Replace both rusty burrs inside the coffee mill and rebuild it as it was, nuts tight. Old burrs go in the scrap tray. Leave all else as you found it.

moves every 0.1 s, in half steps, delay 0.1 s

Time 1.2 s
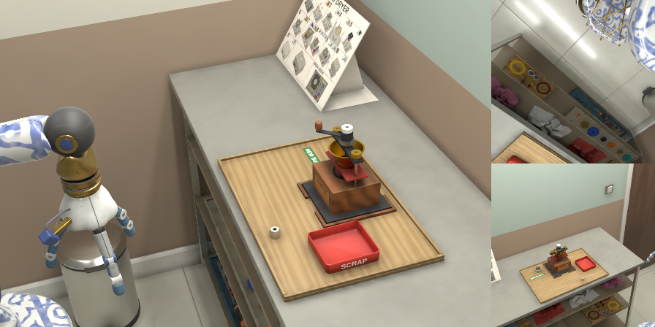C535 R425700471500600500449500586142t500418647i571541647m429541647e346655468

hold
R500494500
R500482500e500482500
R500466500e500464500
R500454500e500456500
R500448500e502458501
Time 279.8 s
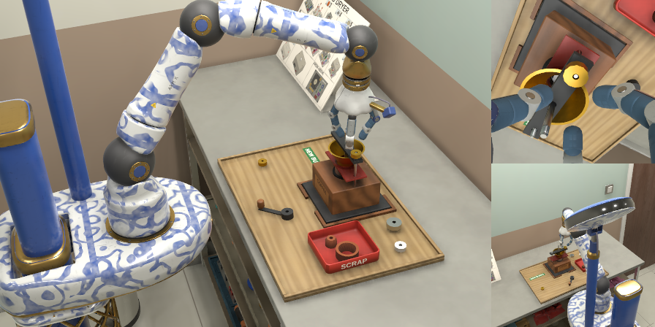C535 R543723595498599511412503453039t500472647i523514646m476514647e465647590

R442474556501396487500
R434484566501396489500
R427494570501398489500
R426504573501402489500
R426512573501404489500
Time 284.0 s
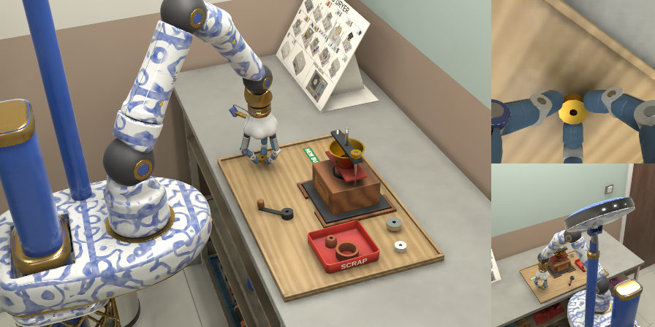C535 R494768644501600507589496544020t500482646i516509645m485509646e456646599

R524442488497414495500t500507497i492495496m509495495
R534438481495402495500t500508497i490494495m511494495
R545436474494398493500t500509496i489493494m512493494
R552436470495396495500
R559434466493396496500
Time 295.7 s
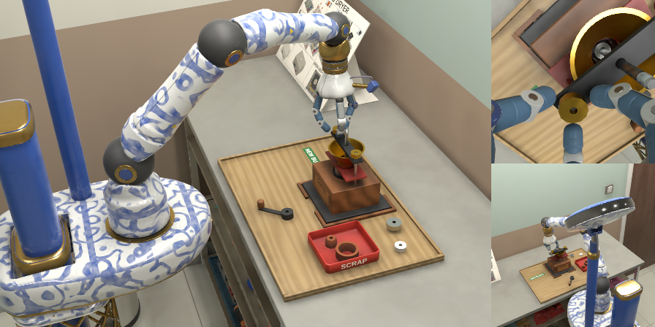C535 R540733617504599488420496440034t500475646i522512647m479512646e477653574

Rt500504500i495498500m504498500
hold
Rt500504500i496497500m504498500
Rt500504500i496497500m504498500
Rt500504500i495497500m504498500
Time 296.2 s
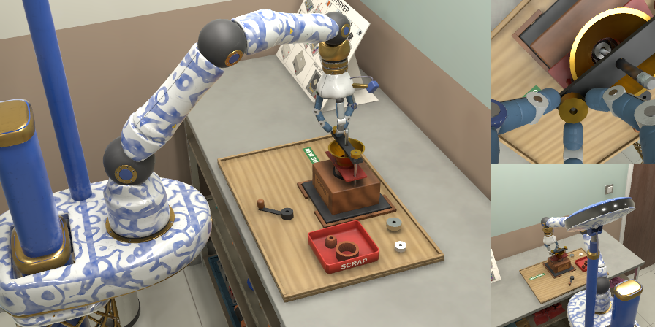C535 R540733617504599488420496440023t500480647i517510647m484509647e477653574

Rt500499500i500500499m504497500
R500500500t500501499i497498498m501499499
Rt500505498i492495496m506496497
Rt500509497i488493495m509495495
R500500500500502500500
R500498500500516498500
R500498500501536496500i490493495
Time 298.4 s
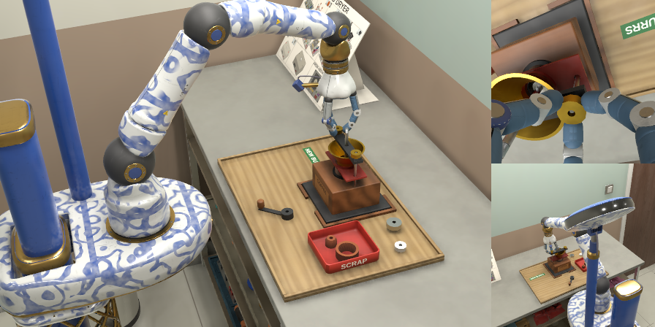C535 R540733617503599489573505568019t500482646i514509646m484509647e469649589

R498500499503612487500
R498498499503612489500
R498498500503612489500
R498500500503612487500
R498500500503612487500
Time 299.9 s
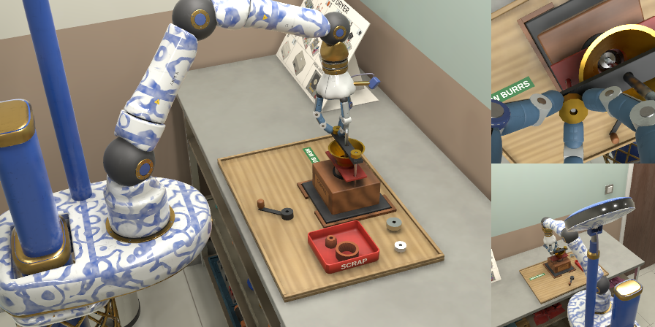C535 R540733617504599489423496436019t500482646i516508647m486509645e462651605

R500500500502574493500
R500500500501546496500e490514535
R500498500500524498500t500508497i486497494m510492494
Rt500507497i489498495m509493495
Rm509493495
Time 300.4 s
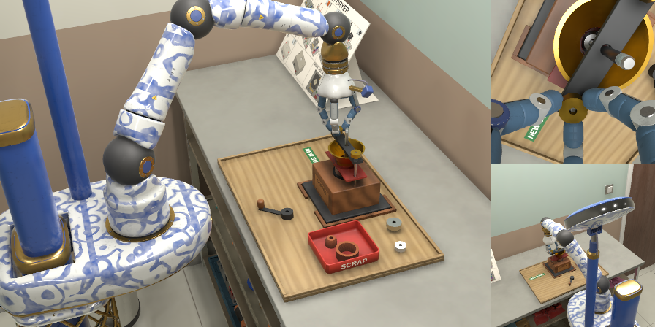C535 R540733617503599489404499472019t500482646i516509647m486508646e460654611

Ri489497495
Rt500505498i492498497m507495497
Rt500502499i497499499m502498499e494504508
R500496500500498498500t500499500i501500500m499500500
R500494500500494500500t500499500i501501500m499501500e494504508
R500492500500486502500t500498500i501501500m498501500e496504507
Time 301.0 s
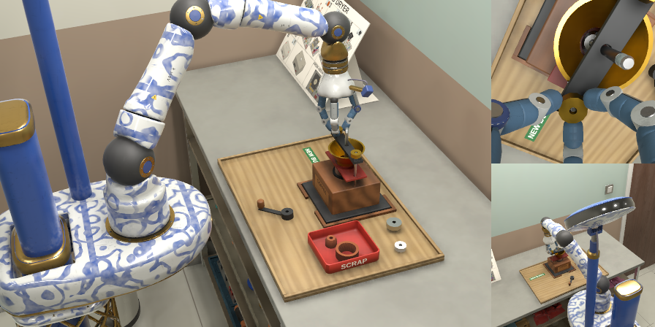C535 R540733617504599489405500470022t500480646i517510647m484509646e459654612

R500486500499462504500t500498500i502501500
R500482498498436507500t500496500i503502500m497502500
R500482498496414509500t500497500i504502499m496502500
R500486500497400511500
R500492500497394511500t500499500m497502500
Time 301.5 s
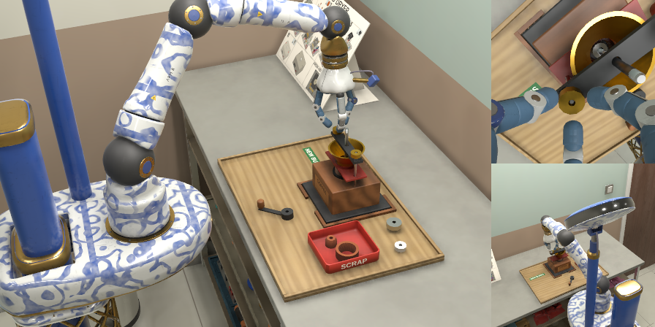C535 R540729617503599488435493424030t500476646i520512647m481511646e460652608

R500496498497392511500
R500500500497392511500
R500500500495392514500
R500500500495392514500
R500500500497394511500t500499500
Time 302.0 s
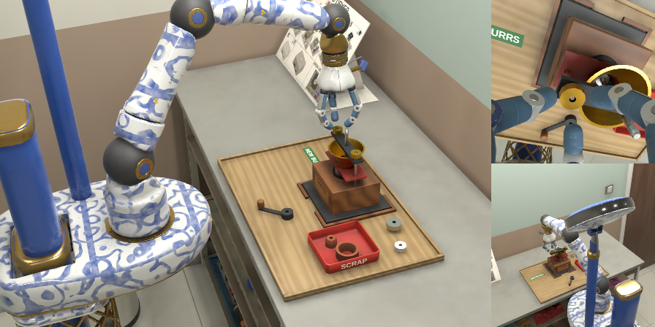C535 R540728617503599488532488406033t500476646i522512646m479513646e462650602

R500498500497394511500
R500498500497392513500
R500500500497392513500
R500500498497392513500
R500500498497392513500
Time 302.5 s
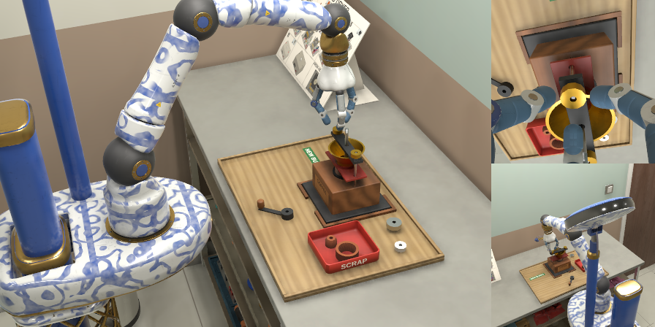C535 R540728617504599488598494480034t500475646i522512646m479513646e464649596

R500500500497394511500
R500500500497392511500
R500498500497392513500
R500500500497392513500
R500500500497394511500
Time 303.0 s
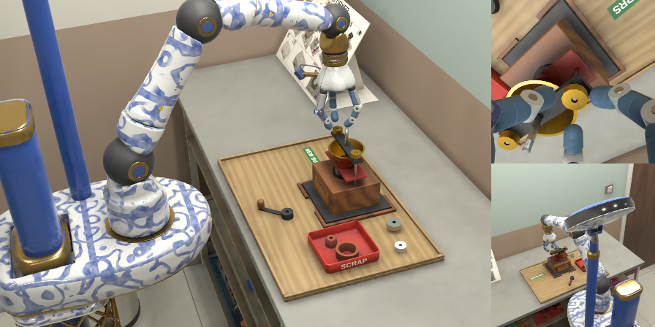C535 R540728617503599489568506573034t500475646i522512646m479513646e466648591

R500500500497392511500
R500500500497392511500
R500500500497394511500
R498498500497392511500
R500500500495392512500
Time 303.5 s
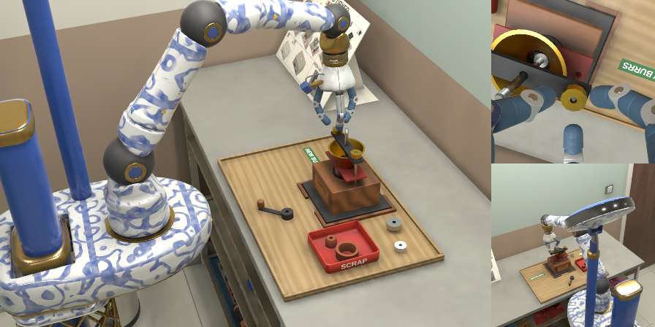C535 R540728617504599489472512595034t500475646i522512646m479513646e469648587

R500500500495392512500
R500500500497392513500
R500500498497392513500
R500502498497392511500
R500506500497394511500
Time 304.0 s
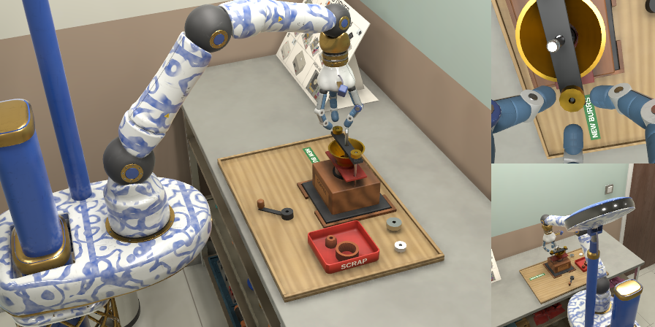C535 R540728617503599488403506524034t500475646i522512646m479513646e471649582

R500514500497396511500
R500520500499406511500
R500520500498430509500e517510479
R500516500499456504500e527518462
R500508498500478502500e522516465
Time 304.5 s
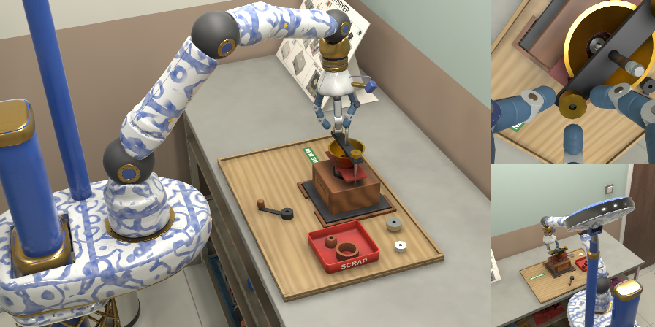C535 R540733618503599488416496445034t500475646i522512646m479513646e476652576

R500500498
hold
hold
Rt500502500i498499500m501499500
Rt500504500i496498500m503498500
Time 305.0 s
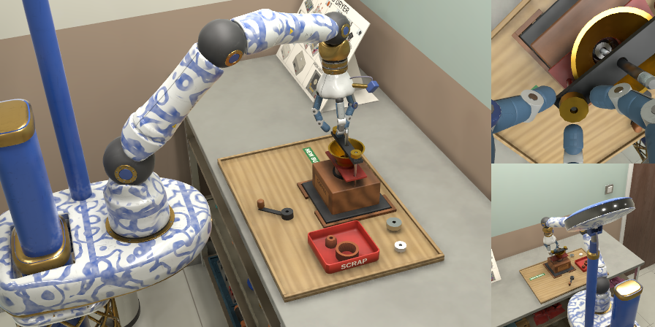C535 R540733617504599488420496440034t500475646i522512646m479513646e477653574

hold
Rt500504500i496498500m503498500
Rt500504500i496498500m503498500
Rt500504500i496498500m503498500
Rt500499500i500500499m504498500
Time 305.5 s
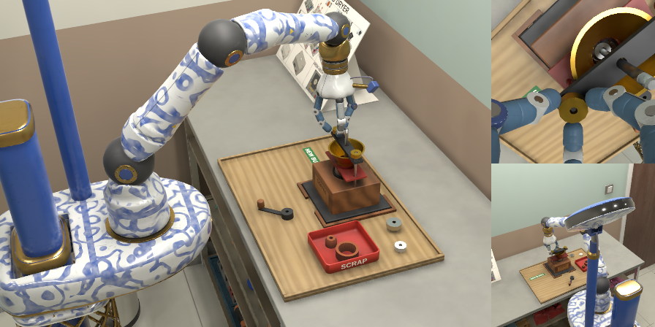C535 R540733617504599488420496440024t500480646i517510647m482510646e477653574

Ri500500499
Rm504498500
Rt500502499i497498499m502499499
Rt500507497i491495496m508496496
Rt500512495i485491492m513492492
R500500500500502500500t500512495i483491491m515491491
R500498500500516498500
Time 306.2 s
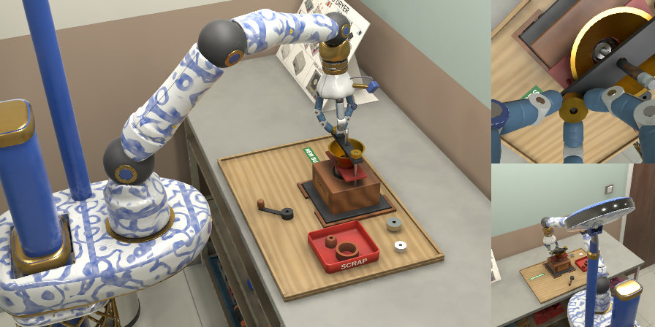C535 R540733617503599488419496441019t500482645i517509646m486508645e477653574

R500498500501536496500
R500498500502564493500
R500498500504588491500
R500500500503602489500
R500498500503610489500
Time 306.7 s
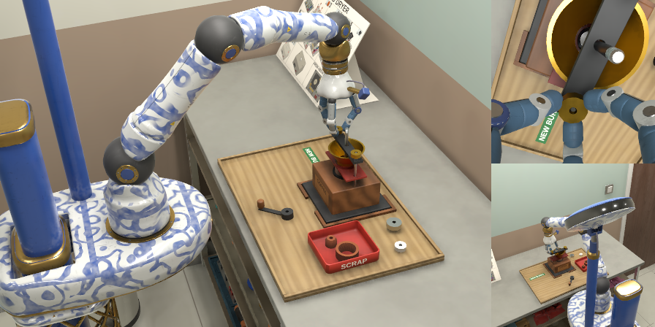C535 R540733618504599489400504502019t500481646i516509646m486508645e475651577

R500498500503612489500
R500498498501612487500
R498498499501612487500
R498498499503612489500t500512494i486493493m515493492
R498498499503610489500
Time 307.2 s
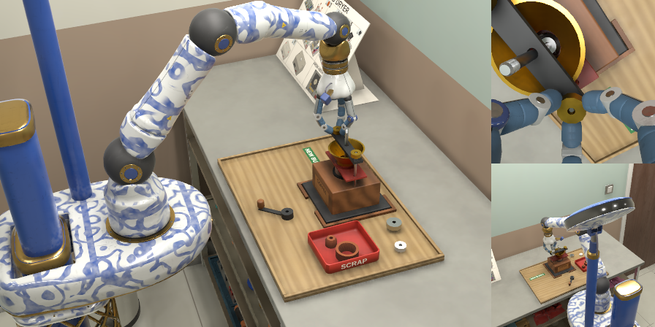C535 R540733618503599489455512589019t500481646i514509645m485507646e472650583

R498498499503612487500
R498498499503612487500t500513494i488492494
R498500499503612489500
R498500500503612489500
R496498501503612487500
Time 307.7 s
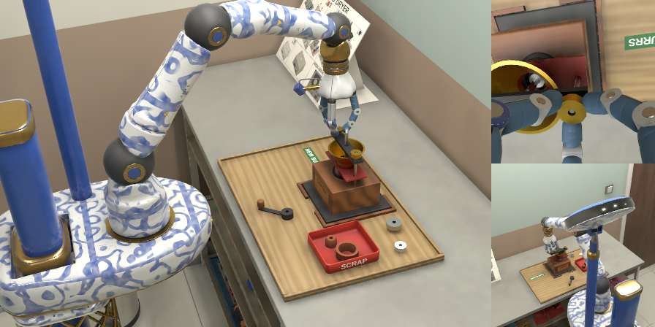C535 R541733617503599489557507582019t500482646i514509645m485508646e470649588

R496500501503612487500m517493491
R496500501503612489500
R498500500503612489500
R498500500503610489500t499511495i488490494m517491490
R498500500503612487500
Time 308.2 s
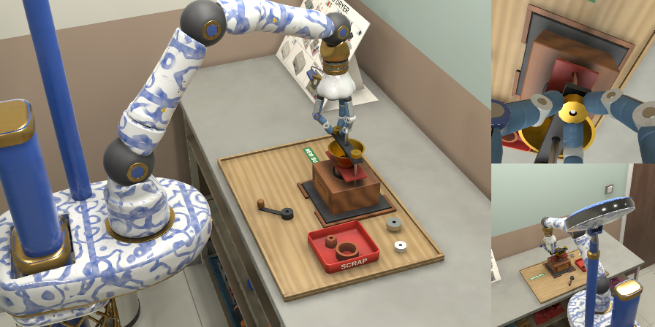C535 R540733617503599489599496490019t500483645i515510645m485509647e467649593

R499500502503612487500
R499500502503610489500
R499500502503612489500
R499500502503612487500
R499500502503612487500t499509495i486490492
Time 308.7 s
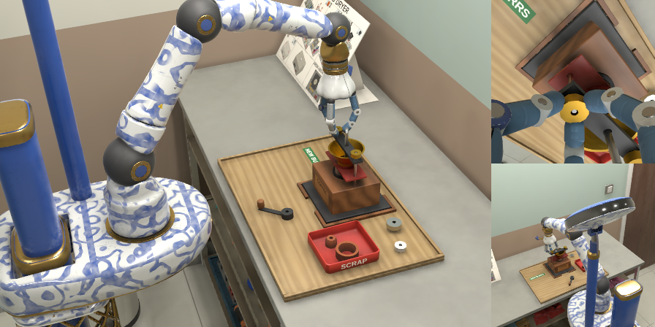C535 R540733617504599489539488408019t500483645i516510646m486510646e464650598

R500500500503612489500
R500500500503610489500
R500498500503610487500t499509496i484492491m515489490
R500500500503612487500
R500500500503608489500
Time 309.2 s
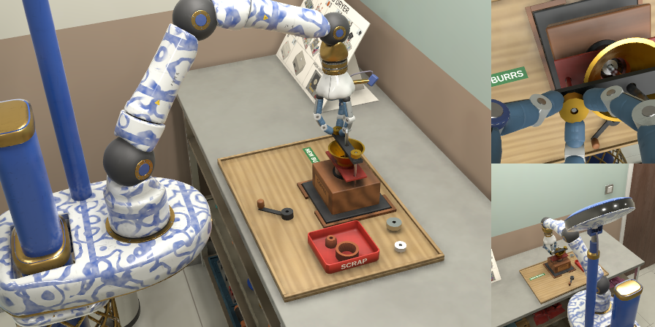C535 R540733617504599489438494422019t500482645i516509646m487509646e462651604

R500498500501598489500
R500498500502574491500m514491492
R500500500501548496500e490514534
R500500500500524498500
R500498500t499511495i484494492
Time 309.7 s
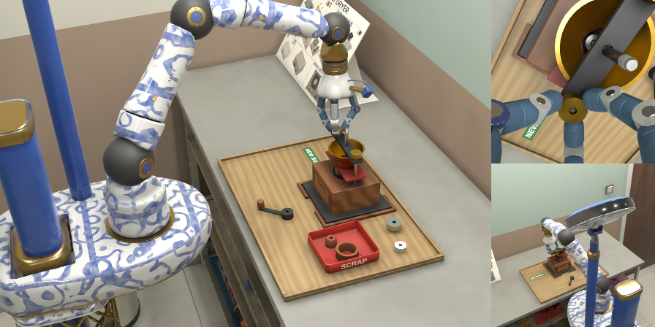C535 R540733617503599488404500471019t500482646i517509646m487509645e460654610

hold
hold
Rt499509496i488495494m510493494e496504509
R500496500t500503499i496498498m504497498
Rt500499500i501500500m499500500e497506511
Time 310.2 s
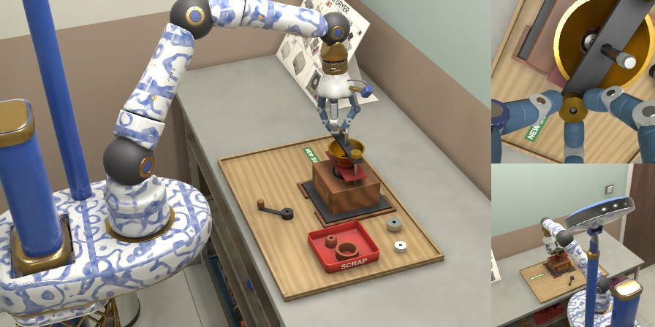C535 R540733617503599488404500471020t500482646i517509646m487509646e460654612

R500494498500498500500t500498500i501500500m499501500
R500486498500486500500t500498500i501501500m499501500
R500480498499472502500t500498500i502501500m499501500
R500480500498448507500t500496500i504503500m494503500
R500482500498424509500t500496500i504503500
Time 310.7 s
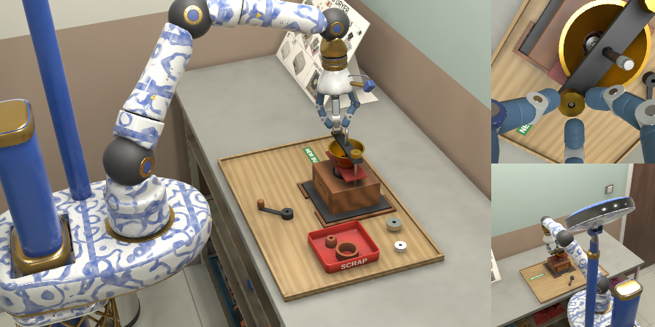C535 R540730617504599488413497450026t500478646i519510646m484511646e459653610

R500490500497406511500m494502500
R500496500497394513500t500498500
R500500500497390513500
R500500498497390511500
R500498498497390511500t500499501m499500501
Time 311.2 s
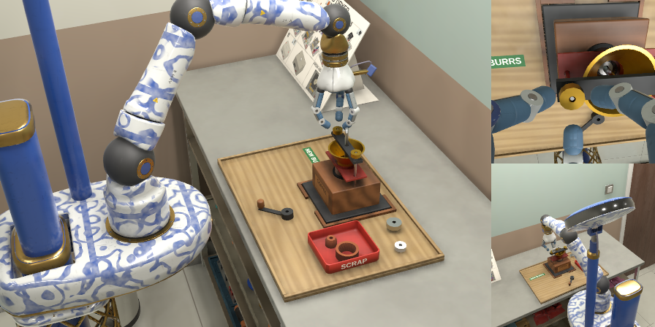C535 R540728617504599488494489401035t500475646i522513646m478513646e461650604

R500500500497392513500
R502504500501398512500
R501508498507408511500
R499516496513432509500
R501522498516456506500
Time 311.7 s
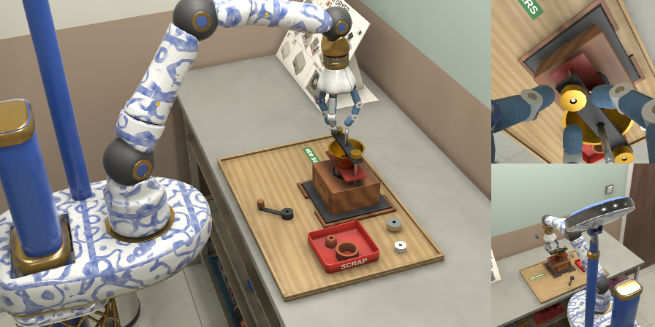C535 R540730617502600495574495433036t500474647i522513646m477513647e464649597

R501518498511478503500
R500512498505492503500
R500504500502498501500
R500500500
hold
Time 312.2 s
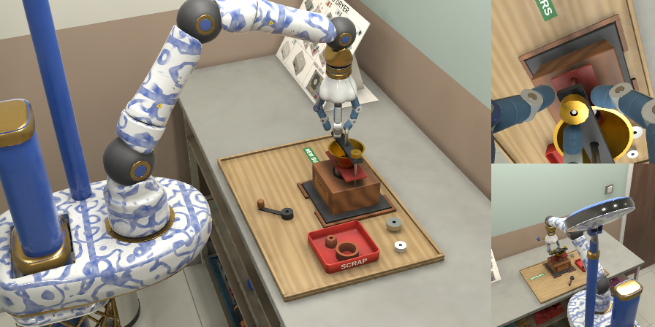C535 R540733617500600500581500441036t500474647i522513646m477513647e465649595

hold
R500500500t500504500i498499500m503498500
Rt500506500i496498500m505497500
Rt500506500m505497500
Rt500506500i496498500m505497500
Rt500506500i496498500m505497500
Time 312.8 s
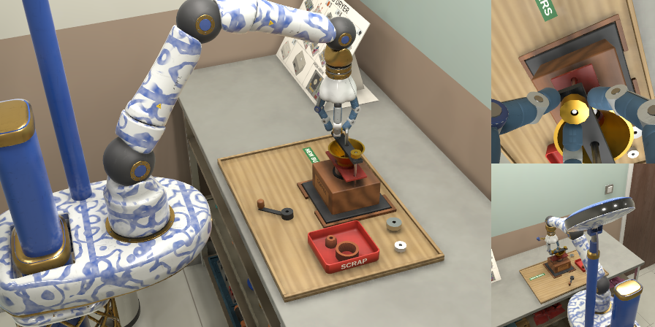C535 R540733617500600500581500441025t500480647i519511647m482510647e465649595

Rt500506500i496498500m505497500
Rt500501499i496497500m502500499
Rt500508496i491494495m511494494
Rt500516491i481489488m520488487
Rt500520490i477487485m524486485
Rt500516492i482490489m519489488
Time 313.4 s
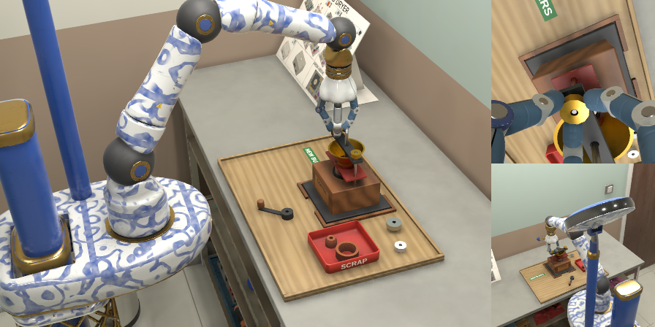C535 R540734617500600500580500441018t500484646i516509646m485508646e465649595

Rm519489489
hold
R500498500500506500500
R500498500500516500500
R500498500500528500500
R500498500500540500500
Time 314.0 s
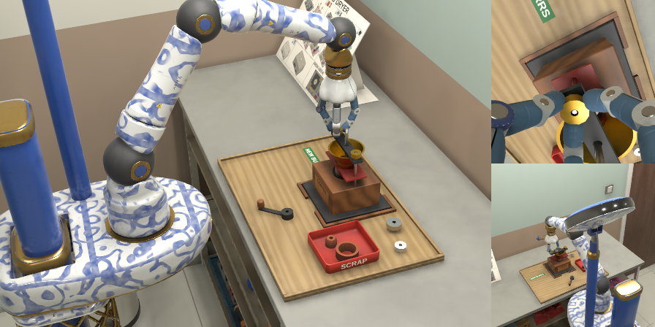C535 R540734617500600500573500431018t500484646i516508646m485509646e465649596

R500498500500548500500
R500498500500552500500
R500498500500554500500
R500498500500552500500
R500498500500552500500t500515493i481492489m517487489
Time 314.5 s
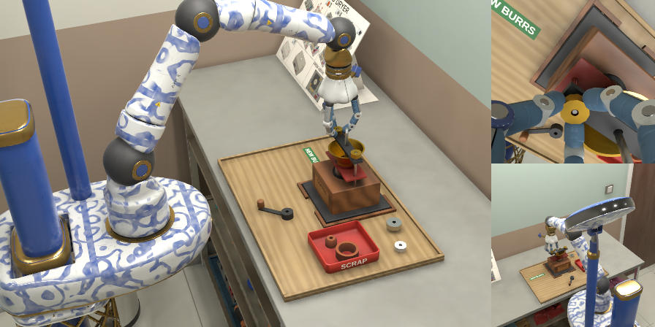C535 R540734617500600500533500405018t500484646i517508646m486510646e464649598

R502498500500554500500t500516492i479492488m518485488
R502498500498554500500t500515493i479493489m516485489
R501498498500552500500t500517491i477492487m518484487
R500498498500550500500t500519490i475491485m521483485
R500498498500546500500t500521488i472490483m523481482
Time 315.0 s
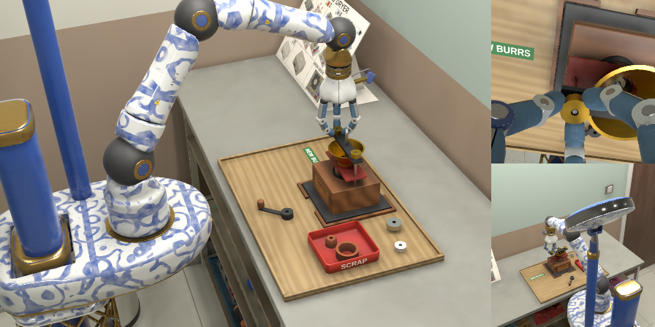C535 R540734617500600500484500401018t500484646i517507646m486509646e463650601

R500498498500534500500m522481483
R500498498500522500500
hold
hold
Rt500516492i479491488m518486488
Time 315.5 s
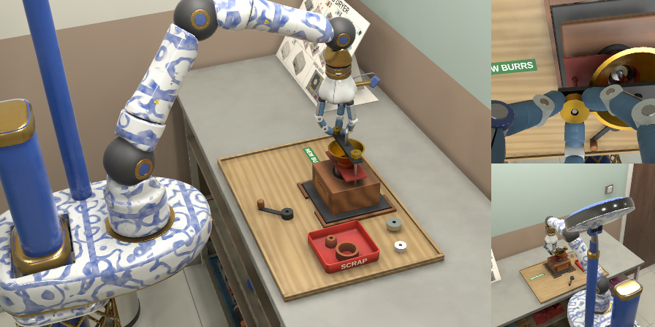C535 R540734617500600501467500406018t500484646i517507646m487510646e463650602

R500496498t500506498i492497497m506494497
Rt500499500i500501500m499500500
R501494498t500499500i501501500m499501500
R501490498t500499499m498501499
R500484498t500499499i502501499
R500464498t500495499i505503500m495502500
R502446491t500492499i506505500m493503500
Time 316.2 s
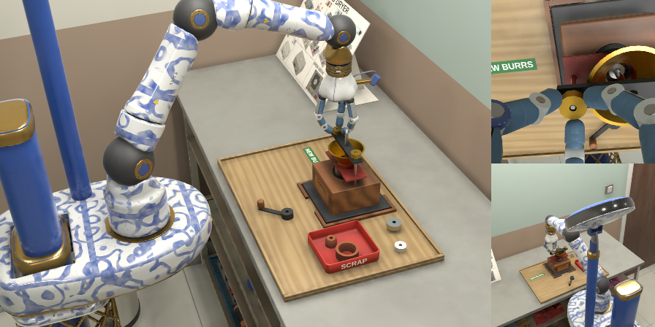C535 R540730617500600500466500406024t500481646i519508646m484511646e462650601

R507440471504502501500t500493500i504504500
R514446451507502502500i501503500m496502500
R523468428509500504500
R526494415509500504500
R524518415509502504500m499500500
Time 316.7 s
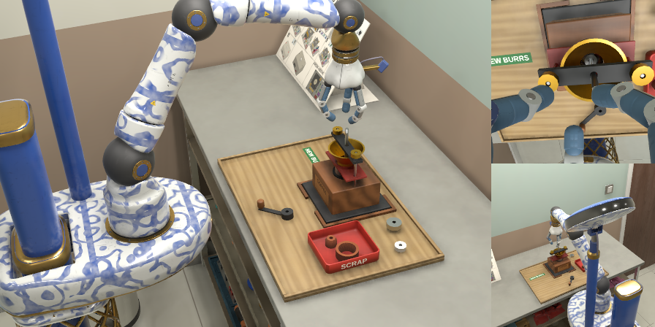C535 R544718604499600506465505406038t500473646i523513646m477514646e465648593

R519534429507502502500
R515536453506502500500
R509526477504500501500
R502514491
hold
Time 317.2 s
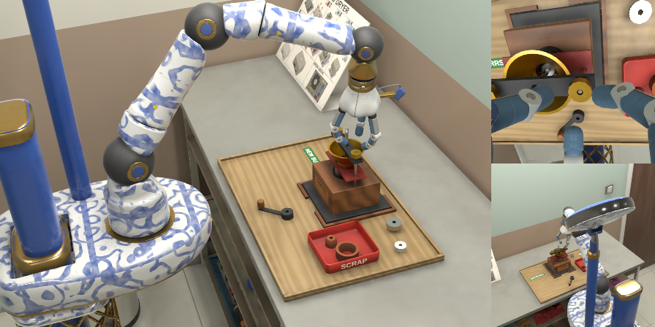C535 R548726591496599512464510407038t500473646i523513646m477514646e471650588

hold
hold
R500508500496508499500t500501500i498499500m502499500
R500518500489516499500t500507498i491495497m509494497
R499526502485520498500t500502499i498499499m503498499
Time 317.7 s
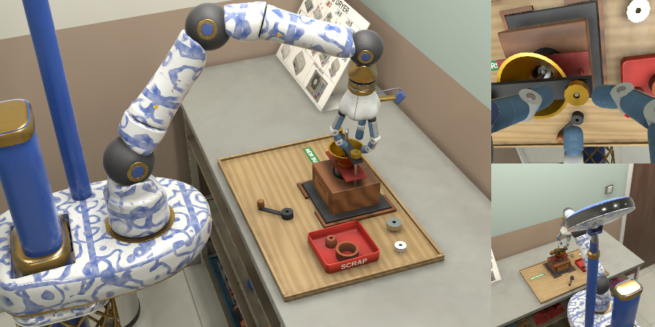C535 R548728590498600508459507409034t500475646i521512646m479513646e470650590

R497530503484520496500t500499501i502501501m499500501
R498524500489514497500
R498516500496508499500t500498501
hold
hold
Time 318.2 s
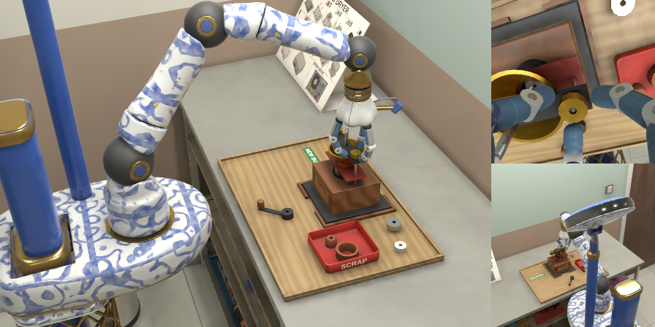C535 R548734591500600501449500414036t500474647i523513647m478513647e469651594

hold
hold
R502500500
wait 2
R500498502
hold
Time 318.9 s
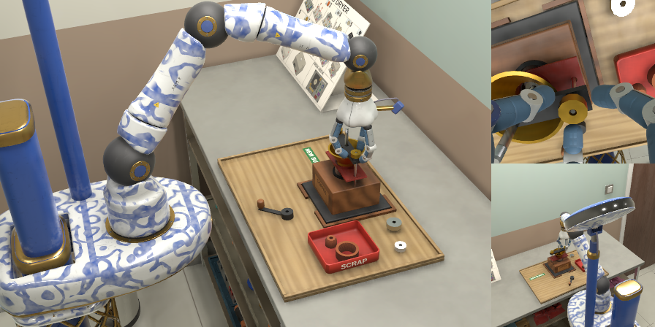C535 R548733591500600501449501414036t500474647i523513647m478513647e469651594

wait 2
Rt500505500i496498500m505497500
hold
Rt500505500i496498500m505497500
Rt500505500i496497500m505497500
Rt500505500i496497500m505497500
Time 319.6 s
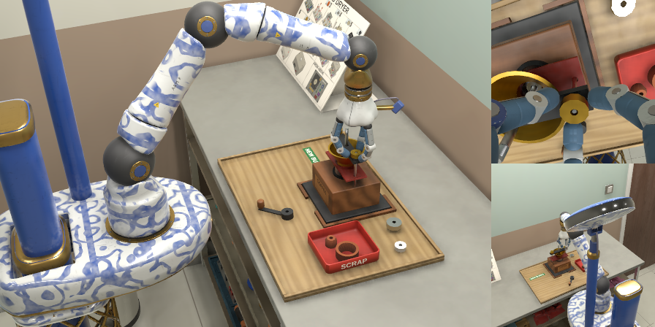C535 R548733591500600501449501414026t500479646i519511647m483510647e469651594

Rt500505500i496497500m505497500
Rt500501500i499500500m502499499
Rt500508496i489494494m512493493
Rt500516491i479489487m522488485
Rt500521488i473485482m528484480
Rt500517491i477487486m524486484
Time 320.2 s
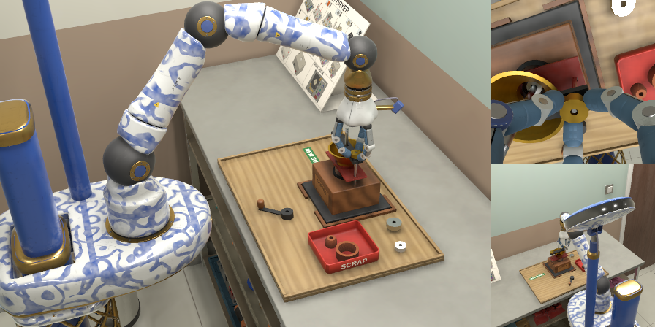C535 R548733591500600501449500414018t500484646i516509646m486508646e469651594

Rt500513493i482490489m519489488
R502498500498504500500i482490490
R502498500498510500500
R502498500500522498500t500514493i481489489m521488487
R500500498500534498500t500516492i478488487m523486485
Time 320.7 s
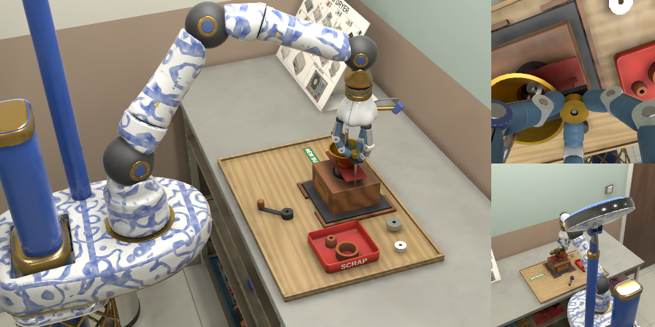C535 R548733591500600500442500419018t500484646i516508646m486509647e469651595

R501498498500544500500t500518490i475487484m525484482
R501498498500550500500t500519489i473488483m524482482
R501500498500552500500i472490483
R501498498500554500500i471491483m522480483
R501498498500552500500
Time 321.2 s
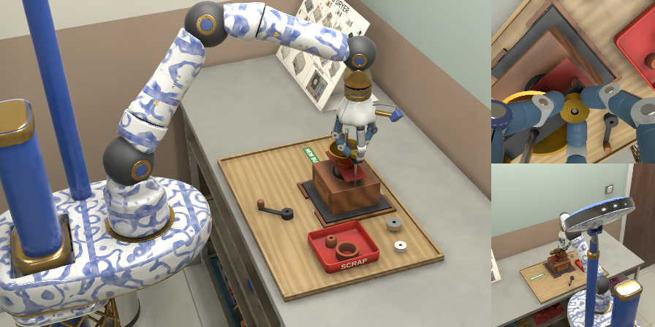C535 R548733591500600500412500452018t500484646i518506646m488511646e469653598

R501498498500548500500
R501498498500540500500t500519490i471492483m521479482
R501498498500528500500
R499498496500516500500i470493483m521478482
hold
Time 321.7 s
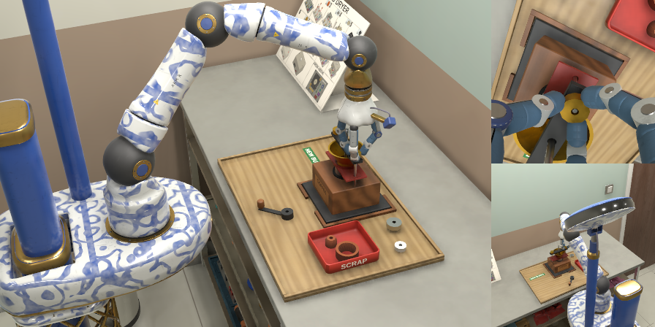C535 R548733591500600500402500481018t500484646i518506646m488511646e469653599

hold
R500498498500502500500t500515493i478491488m518486488
R500496498t500505498i492498497m506494497
Rt500499500i501500500m499500500
R501498498500500500500t500499500i501501500m499500500
R501498498500490500500t500498499m498500499
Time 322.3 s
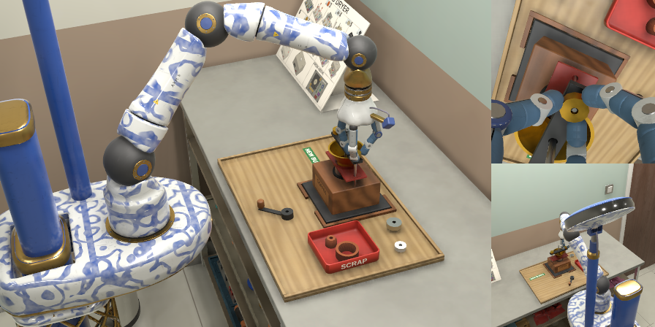C535 R548733591500600500402500482023t500481646i519507647m486512647e469653599

R500498498500478500500t500498499i501502499m499500499
R498498499500456500500t500494500i504504500m494502499
R498500500500434500500t500494500i504505500m492502499
R500502500500424500500t500495501m493501500
R500502500500426500500i501503500
